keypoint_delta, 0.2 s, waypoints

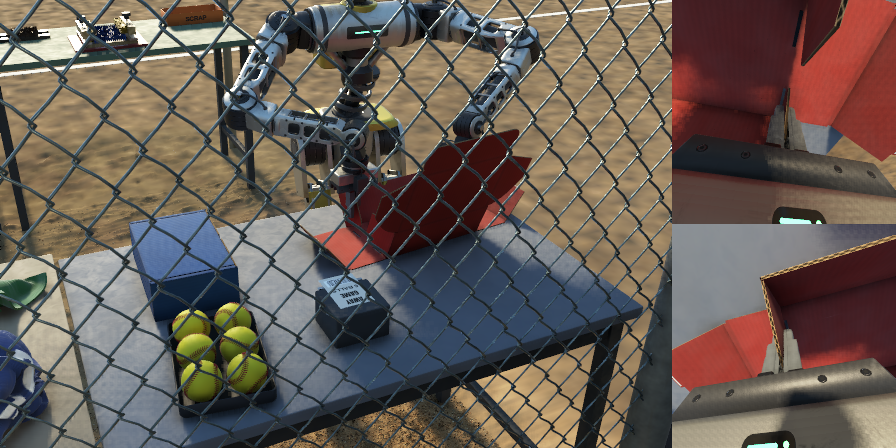R 47 864 1670, -1 100 3, 88 0 48, 3. L 340 866 1721, 5 99 -9, 88 0 48, 3. Base. Camera 926, 0 47 88, 100 0 0

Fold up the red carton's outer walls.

R504502494499499508490499505 L492519513504499486512499490 B500500500
